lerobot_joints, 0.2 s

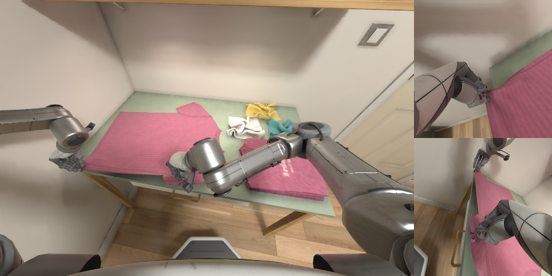R joints 62 28 -85 136 30 -76 64, 383 101 870, -3 0 -100, 53 85 -2, 0, tips 18 45 134, 26 55 136, 5 53 135, -11 51 132. L joints 69 89 -96 103 -118 82 -53, 459 559 833, -7 0 -100, 1 -100 0, 0, tips 17 -41 135, 26 -54 136, 9 -55 136, -11 -51 132. Torso joints 690. Base. Head 0 49. Camera 133 2 1386, 66 0 -75, 0 -100 0
{"right_j1.pos": 62.3, "right_j2.pos": 28.2, "right_j3.pos": -84.8, "right_j4.pos": 136.3, "right_j5.pos": 30.0, "right_j6.pos": -75.7, "right_j7.pos": 64.0, "right_grip.pos": 0, "right_thumb_x.pos": 17.6, "right_thumb_y.pos": 44.8, "right_thumb_z.pos": 134.3, "right_index_x.pos": 25.9, "right_index_y.pos": 55.4, "right_index_z.pos": 136.1, "right_middle_x.pos": 5.1, "right_middle_y.pos": 53.2, "right_middle_z.pos": 135.0, "right_ring_x.pos": -11.1, "right_ring_y.pos": 50.7, "right_ring_z.pos": 131.5, "left_j1.pos": 69.0, "left_j2.pos": 88.7, "left_j3.pos": -95.5, "left_j4.pos": 103.1, "left_j5.pos": -117.7, "left_j6.pos": 81.7, "left_j7.pos": -52.8, "left_grip.pos": 0, "left_thumb_x.pos": 16.8, "left_thumb_y.pos": -40.6, "left_thumb_z.pos": 135.4, "left_index_x.pos": 25.5, "left_index_y.pos": -54.5, "left_index_z.pos": 135.8, "left_middle_x.pos": 9.1, "left_middle_y.pos": -55.0, "left_middle_z.pos": 136.3, "left_ring_x.pos": -11.1, "left_ring_y.pos": -51.4, "left_ring_z.pos": 131.5, "t1.pos": 690.0, "forward.pos": 0.0, "left.pos": 0.0, "turn_left.pos": 0.0, "pan.pos": 0.0, "tilt.pos": 48.8}

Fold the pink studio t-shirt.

{"right_j1.pos": 64.7, "right_j2.pos": 29.6, "right_j3.pos": -81.8, "right_j4.pos": 134.9, "right_j5.pos": 34.9, "right_j6.pos": -73.8, "right_j7.pos": 62.2, "right_grip.pos": 0, "right_thumb_x.pos": 21.6, "right_thumb_y.pos": 78.9, "right_thumb_z.pos": 116.3, "right_index_x.pos": 19.4, "right_index_y.pos": 33.1, "right_index_z.pos": 125.4, "right_middle_x.pos": 5.5, "right_middle_y.pos": 44.1, "right_middle_z.pos": 129.5, "right_ring_x.pos": -11.1, "right_ring_y.pos": 50.9, "right_ring_z.pos": 131.6, "left_j1.pos": 70.0, "left_j2.pos": 87.7, "left_j3.pos": -95.1, "left_j4.pos": 101.0, "left_j5.pos": -115.9, "left_j6.pos": 83.3, "left_j7.pos": -55.4, "left_grip.pos": 0, "left_thumb_x.pos": 22.3, "left_thumb_y.pos": -80.1, "left_thumb_z.pos": 116.0, "left_index_x.pos": 19.0, "left_index_y.pos": -33.6, "left_index_z.pos": 125.9, "left_middle_x.pos": 5.6, "left_middle_y.pos": -42.0, "left_middle_z.pos": 129.5, "left_ring_x.pos": -11.1, "left_ring_y.pos": -51.3, "left_ring_z.pos": 131.5, "t1.pos": 690.1, "forward.pos": 0.1, "left.pos": 0.0, "turn_left.pos": 0.0, "pan.pos": -0.2, "tilt.pos": 48.8}
